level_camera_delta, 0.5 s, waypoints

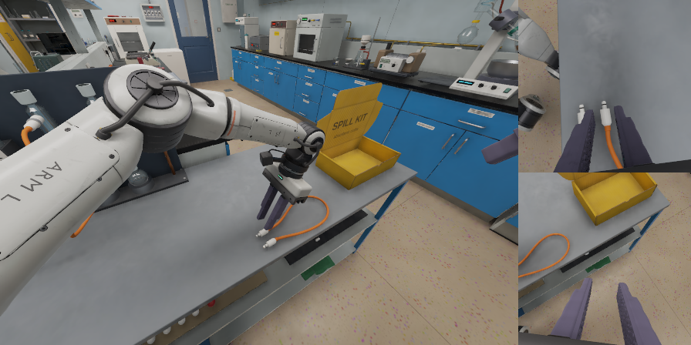R 354 137 201, 7 91 41, 98 0 -18, 36. L 18 433 301, -35 91 -21, -52 0 85, 28. Base. Head 10 40. Camera 499, 0 64 77, 100 0 0

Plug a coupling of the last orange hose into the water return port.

R500500500 L500552500499498500500 E500500
